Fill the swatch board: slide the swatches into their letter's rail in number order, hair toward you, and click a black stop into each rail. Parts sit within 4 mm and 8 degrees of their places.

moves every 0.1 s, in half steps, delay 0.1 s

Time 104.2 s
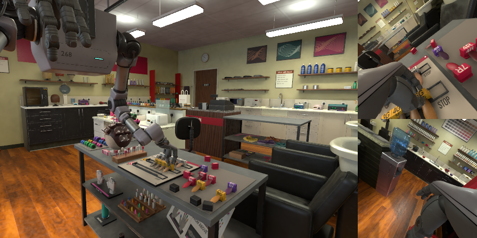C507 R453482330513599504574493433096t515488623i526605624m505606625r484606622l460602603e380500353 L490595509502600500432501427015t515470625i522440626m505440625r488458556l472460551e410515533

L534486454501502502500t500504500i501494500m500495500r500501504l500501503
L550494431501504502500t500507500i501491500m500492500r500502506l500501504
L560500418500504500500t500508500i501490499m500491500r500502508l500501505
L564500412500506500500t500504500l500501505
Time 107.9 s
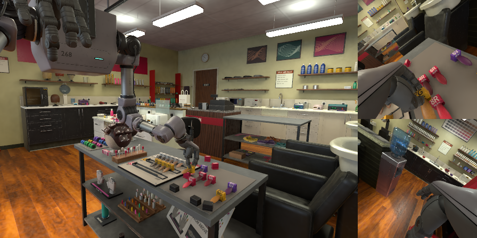C507 R453482330513599504574493433096t515488623i526605624m505606625r484606622l460602603e379500353 L515585477498599490427492433011t514468624i521442626m505441625r489460559l473462554e430527511

L446502586489498504500
L449504583489498504500r500499499l500499498
L457516566491500504500
L468526549493500503500
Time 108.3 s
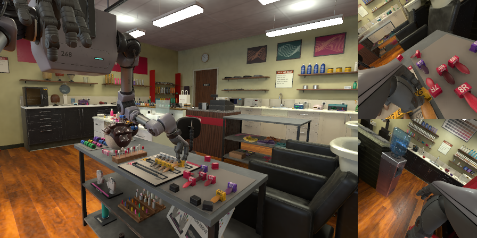C507 R453482330513599504574493433096t515488623i526605624m505606625r484606622l460602603e379500353 L503586495495598481428483433011t515468624i521442626m505441625r488459557l473461553e423517536

L482530526
L494526511
L497518503
L500510500
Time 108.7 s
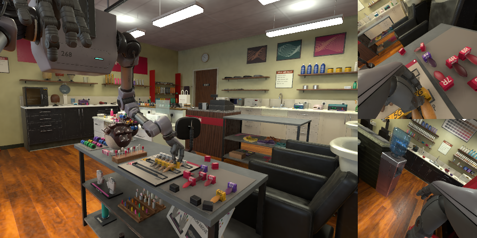C507 R453482330513599504574493433096t515488623i526605624m505606625r484606622l460602603e379500353 L498592502494597478428480433011t515468624i521442626m505441625r488458556l472461551e421512543

hold
hold
hold
L499510503497494497500
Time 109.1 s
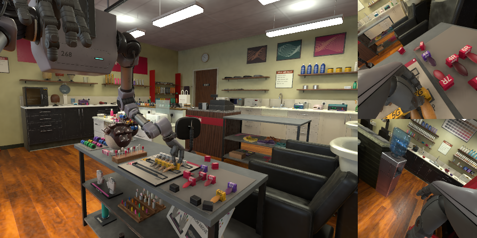C507 R453482330513599504574493433096t515488623i526605624m505606625r484606622l460602603e380500353 L498593502494597478428480433011t515468624i521442626m505441625r488458556l472461551e421513542

L500518504493490494500
L498516507
L500508511501498497500
L500504504513498495500
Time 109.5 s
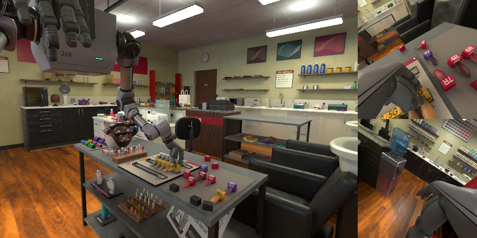C507 R453482330513599504574493433096t515488623i526605624m505606625r484606622l460602603e380500353 L498595503498597475431480431011t515468624i521442626m505441625r488458556l472461551e420512542

L497504493527498492500
L493506488533498491500
L491508488533498491500
L487506501521498494500
